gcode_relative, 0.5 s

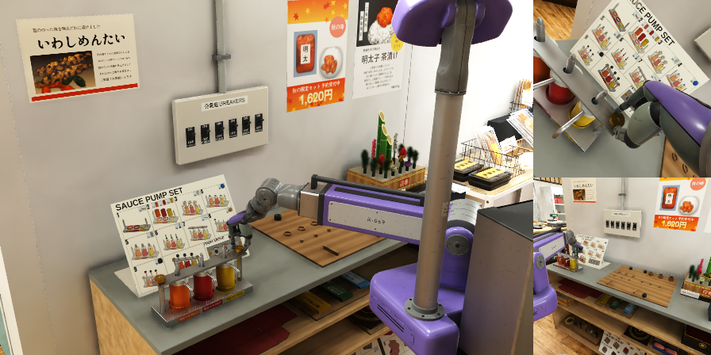R 509 431 144, -1 0 -100, 87 49 -1, 3, tips 9 29 121, 23 63 123, 7 32 77, -8 29 70, -16 30 60. Base. Camera -859 898 925, 86 -35 -36, -38 -92 0

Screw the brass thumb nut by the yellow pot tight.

G91 G1 X-1.2 Y-1.1 Z-0.2 A-0.1 B-0.3 C-52.6 S0.0
M100 (thumb) 2.6 0.4 -0.6
M100 (index) -1.0 1.0 0.0
M100 (middle) 0.0 0.1 -3.7
M100 (ring) 0.1 -0.6 -3.2
M100 (little) -0.4 0.6 -1.7
